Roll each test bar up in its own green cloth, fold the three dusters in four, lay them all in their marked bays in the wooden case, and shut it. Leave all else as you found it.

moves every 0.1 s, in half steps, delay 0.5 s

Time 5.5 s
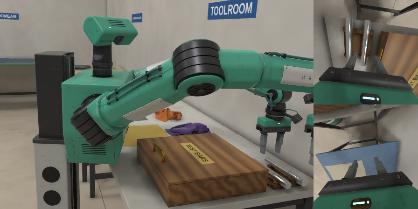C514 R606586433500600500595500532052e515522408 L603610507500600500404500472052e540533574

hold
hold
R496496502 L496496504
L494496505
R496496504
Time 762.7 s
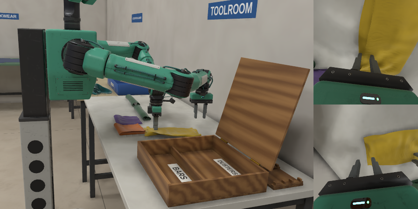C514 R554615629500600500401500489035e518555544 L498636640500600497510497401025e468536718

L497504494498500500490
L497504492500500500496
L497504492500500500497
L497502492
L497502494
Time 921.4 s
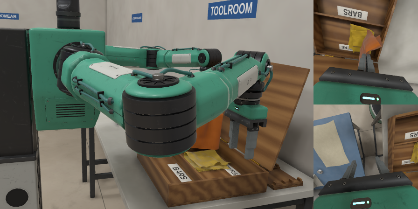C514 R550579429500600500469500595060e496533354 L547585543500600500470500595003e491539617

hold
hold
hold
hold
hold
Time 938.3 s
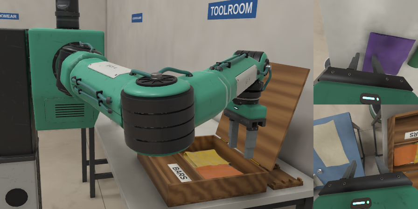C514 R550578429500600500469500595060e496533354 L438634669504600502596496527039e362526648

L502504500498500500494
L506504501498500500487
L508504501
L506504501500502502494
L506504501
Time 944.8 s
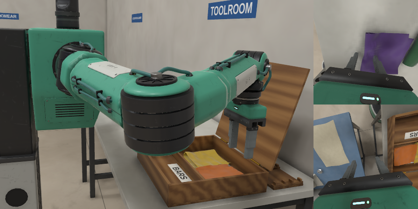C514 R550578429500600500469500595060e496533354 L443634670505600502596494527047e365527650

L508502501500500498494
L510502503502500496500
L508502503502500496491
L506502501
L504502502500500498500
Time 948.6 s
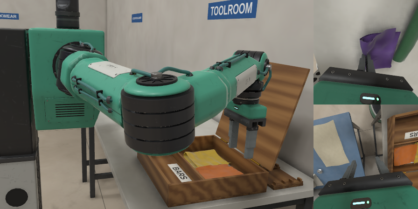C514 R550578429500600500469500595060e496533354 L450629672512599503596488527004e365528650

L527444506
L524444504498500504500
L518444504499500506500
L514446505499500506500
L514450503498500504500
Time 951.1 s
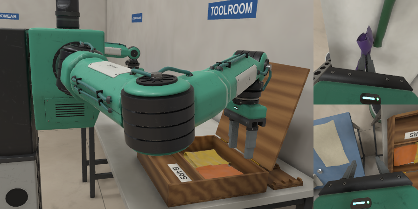C514 R550578429500600500469500595060e496533354 L464593676502600500596498527004e373529653

hold
hold
hold
hold
hold
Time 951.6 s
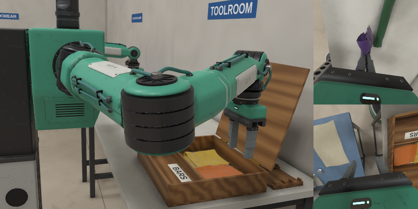C514 R550578429500600500469500595060e496533354 L464593676502600500596498527004e373529653

hold
hold
L507486485500496500500
L517472470500492502500
L525462460500488502500
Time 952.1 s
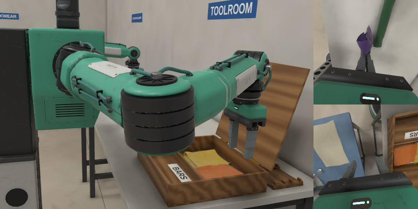C514 R550578429500600500469500595060e496533354 L464593676502600500596498527004e373529653

L528460453500486502500
L532458449500484500500
L533460445498482500500
L535466445498482500500
L535474445500482502500
L535482443500482502500
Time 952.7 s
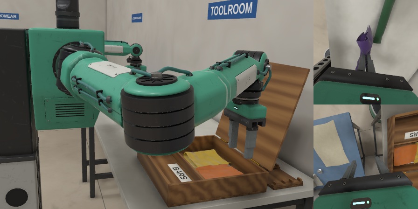C514 R550578429500600500469500595060e496533354 L468587670501600501594499534004e375530654

L535488441500480500500
L535490439498478500500
Re504500502 L535490437498478500500e551498509
L536490435500476500500e555498509
L538490432500476498500e559500509
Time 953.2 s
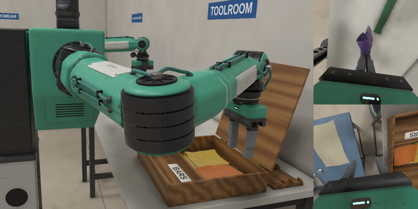C514 R550578429500600500469500595060e496533354 L478579655500600501587500549004e384531657

L540492430500476500500e565502506
L540492428500474500500e569500506
L540494428498472500500e572500502
L540494428498472498500e576500497
L540492428500474498500e576498495
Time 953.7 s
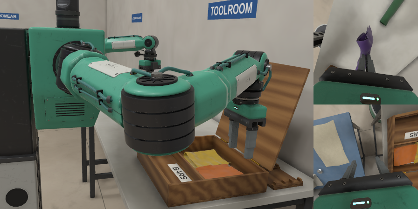C514 R550579429500600500469500595060e496533354 L489576639500600501575500566004e397531659

L540494426500474500500e580500493
L542494428498472500500e581500489
L540496428498472500500e581500485
L538496430500474500500e578498479
L538496432500474498500e576496477
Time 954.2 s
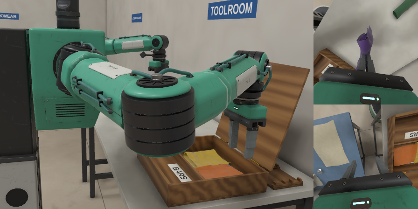C514 R550579429500600500469500595060e496533354 L500575620500600500557500582004e415531660

L538494434500474498500e574496475
L536496436498476500500e570498474
L535498439498478500500
L535498443500478500500
L533498443500480498500
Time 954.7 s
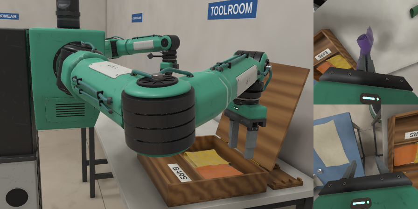C514 R550579429500600500469500595060e495533354 L512574600499600501535500594004e436531656

L533502443500480498500
L535504445500478500500
L535506445498478500500
L535510443498480498500e557502459
L535512445500480498500e554500457
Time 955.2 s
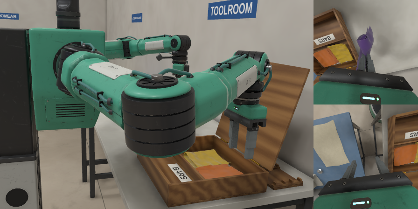C514 R550579429500600500469500595060e495533354 L522573584499600500513500599004e454530649

L535510447500480500500e554502455
L534512449500480500500e550506455
L532512451500482498500e544506458
L528510455500484498500e539504460
L525508460498486498500e533502465
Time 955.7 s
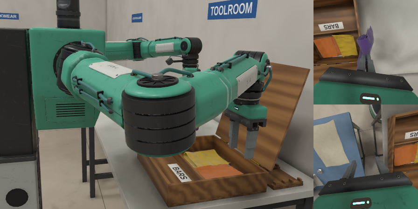C514 R550578429500600500469500595060e495533354 L532576568500600500494500600004e470530639

L521508464498486500500e529504467
Re506494501 L516508473500488500500
L512506479500492500500
L505502490500496498500
L500500498
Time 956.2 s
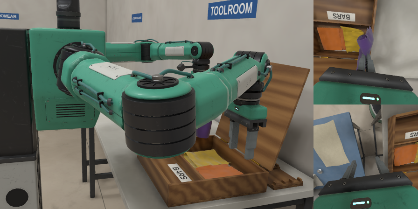C514 R550579429500600500469500595060e495533354 L541579555500600501477499597004e482531628

hold
hold
hold
hold
L496498502
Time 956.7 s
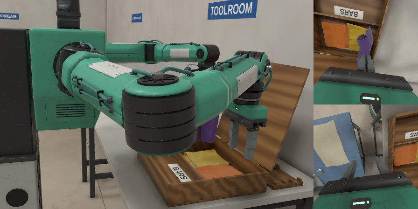C514 R550579429500600500469500595060e495533353 L545581549500600500470500595004e488532622

L496498504
hold
hold
hold
hold
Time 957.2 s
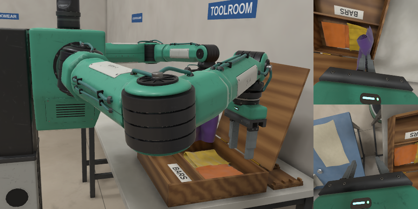C514 R550579429500600500469500595060e495533353 L545581549500600500470500595004e488532622

hold
hold
hold
hold
hold
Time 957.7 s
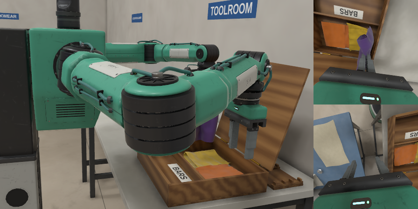C514 R550579429500600500469500595060e495533353 L545581549500600500470500595004e487532622

hold
hold
hold
hold
hold
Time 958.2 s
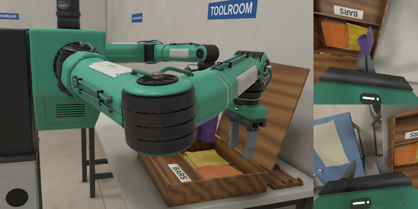C514 R550579429500600500469500595060e495533353 L545581549500600500470500595004e487532622

hold
hold
hold
hold
hold
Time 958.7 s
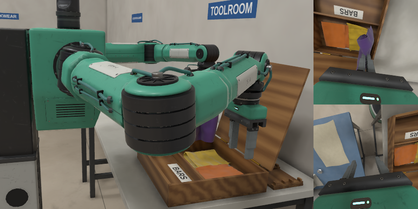C514 R550579429500600500469500595060e495533353 L545581549500600500470500595004e487532622

hold
hold
hold
L496502496501500494500
L495506492503500488500
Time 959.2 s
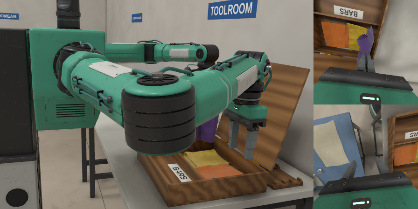C514 R550579429500600500469500595060e495533353 L545581549500600500470500595004e487532622

L497512490503500484500
L497514488504500482500
L497516486504500480500
L497516484504500480500
L499516484505498484500
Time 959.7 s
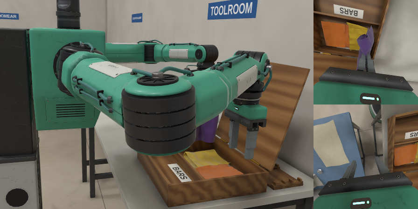C514 R550579429500600500469500595060e495533353 L545582548503600501470500595004e487532622

L501518484505498486500
L503522484505500491500
L503522484506500497500
L505520484506500501500
L504520482506500501500
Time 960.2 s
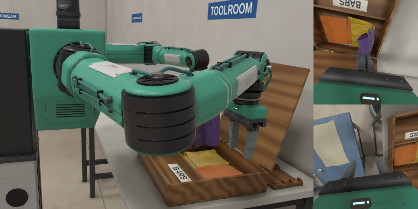C514 R550579429500600500469500595060e495533353 L545586544520598505470501595004e487533623

L504516478506498501500
L506510473506498501500
L507506469506500501500
L509506465506500501500
L509506463506498501500e526496452
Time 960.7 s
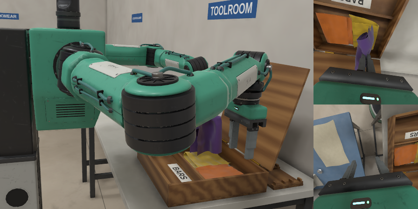C514 R550579429500600500469500595060e495533353 L547592540524597510469497595004e491535618

L509506465506498501500
L509504465504500500500
L509506465502500500500
L509506467
L507506467
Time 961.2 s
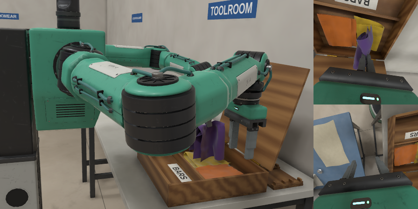C514 R550579429500600500469500595060e495533354 L549595531522596516469491595004e497536608

L507508465
L509508465
L509508467
L507506471
L504504480e509496471
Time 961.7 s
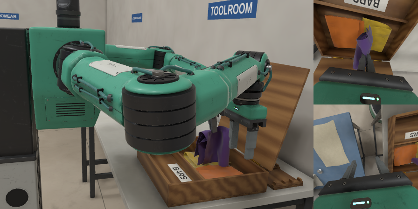C514 R550579429500600500469500595060e495532353 L553597522521596519468488594004e502537597

L503504484e506498479
L501500492
hold
hold
hold
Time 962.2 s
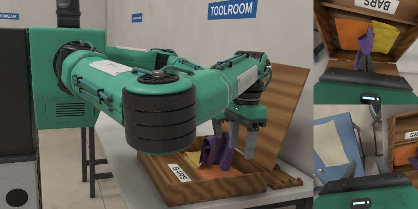C514 R550579429500600500469500595060e495532354 L555600513521596519468488594004e505539588

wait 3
L499502492502500500500
L503508484
L504512478
L506512475502500500500
L506512473
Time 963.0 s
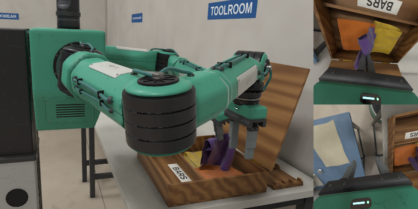C514 R550579429500600500469500595060e496533354 L556600511522596519468488594004e506538585

L506514473
L508516475500500500500
L508518473
L506520473
L504520474
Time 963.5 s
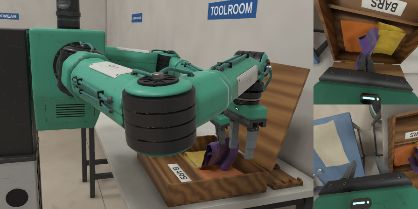C514 R550579429500600500469500595060e495533354 L557603506521595521468487594004e507540580

L504518480
L503512484
L501506492
hold
hold
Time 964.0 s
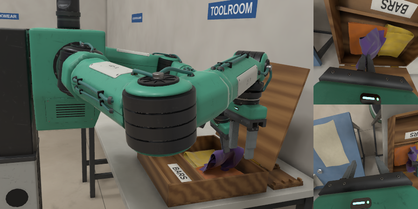C514 R550579429500600500469500595060e496533354 L560608499521595521468486594004e508543571

hold
L504498504
L511498507
L513500509e503494490
L513500511
